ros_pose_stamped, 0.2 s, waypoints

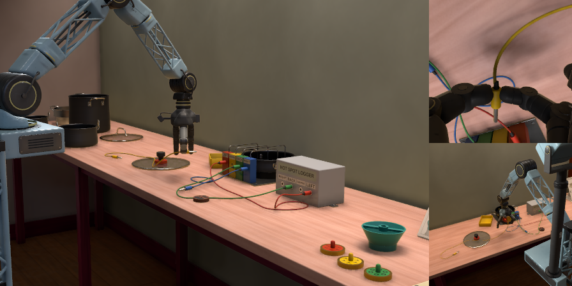R 742 23 109, -5 -7 -100, 58 81 -9, 6, tips 0 -21 158, 30 95 176, 0 8 160, -30 102 174. Camera -658 -1929 559, 61 77 -17, 78 -62 0
pose: {position: {x: 0.7423, y: 0.0232, z: 0.1088}, orientation: {x: -0.305, y: -0.951, z: 0.042, w: 0.012}}
gripper: {position: 0.0063}
thumb: {thumb_x: 0.0000, thumb_y: -0.0213, thumb_z: 0.1576}
index: {index_x: 0.0303, index_y: 0.0950, index_z: 0.1764}
middle: {middle_x: 0.0000, middle_y: 0.0083, middle_z: 0.1597}
ring: {ring_x: -0.0303, ring_y: 0.1017, ring_z: 0.1741}

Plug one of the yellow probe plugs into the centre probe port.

pose: {position: {x: 0.7678, y: -0.0237, z: 0.1010}, orientation: {x: -0.198, y: -0.979, z: 0.052, w: 0.008}}
gripper: {position: 0.0000}
thumb: {thumb_x: 0.0000, thumb_y: -0.0124, thumb_z: 0.1530}
index: {index_x: 0.0303, index_y: 0.0950, index_z: 0.1765}
middle: {middle_x: 0.0000, middle_y: -0.0056, middle_z: 0.1508}
ring: {ring_x: -0.0303, ring_y: 0.1082, ring_z: 0.1696}
